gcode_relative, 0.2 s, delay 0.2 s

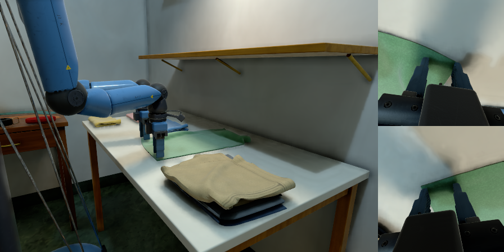R 416 -101 24, 0 0 -100, 22 98 0, 42. L 457 130 24, 0 0 -100, 7 100 0, 42. Base. Camera 42 -901 350, 52 82 -25, 84 -54 0

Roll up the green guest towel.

T1 G91 G1 X0.4 Y0.1 Z-3.3
T2 G91 G1 X0.0 Y0.0 Z-2.9
